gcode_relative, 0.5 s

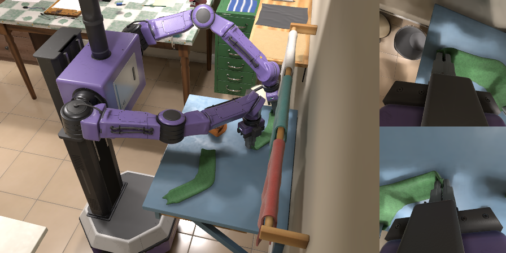R 590 54 795, 3 -2 -100, -71 -70 -1, 6. L 674 280 798, 29 3 -96, 14 -99 1, 4. Base. Camera 648 -963 1865, -21 69 -70, 97 26 -3

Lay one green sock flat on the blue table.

T1 G91 G1 X3.5 Y3.7 Z0.2 A-0.4 B0.2 C0.0 S1.4
T2 G91 G1 X0.8 Y-4.3 Z0.2 A0.7 B0.0 C0.0 S0.0
